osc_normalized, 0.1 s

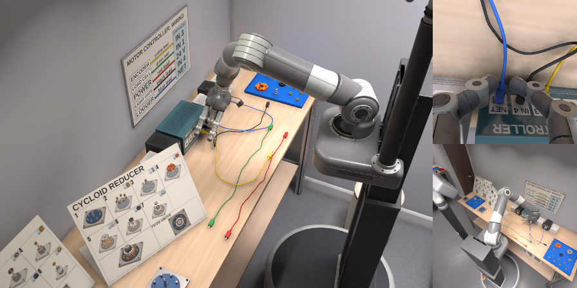R 613 -171 58, 21 6 -98, 4 100 7, 14, tips 0 -21 175, 30 122 160, 0 17 177, -30 118 162. Camera 126 1300 1346, 23 -70 -68, -96 -30 -1

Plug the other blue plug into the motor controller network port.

[-0.038, -0.007, 0.040, 0.000, 0.001, -0.018, 0.68, 0.000, -0.013, 0.002, 0.000, 0.004, -0.007, 0.000, 0.000, 0.000, 0.000, 0.000, 0.000]
